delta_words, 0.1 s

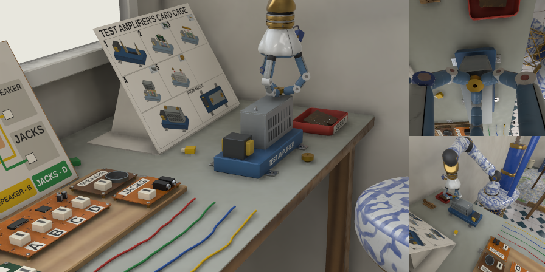R 155 391 1436, 0 100 0, 45 0 -89, 19, tips 0 -20 132, 14 7 132, -14 7 132. Camera 503, -1 32 95, 100 2 0

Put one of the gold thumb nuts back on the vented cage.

R left 1 cw 30 close 15t500508496i492494495m508493494
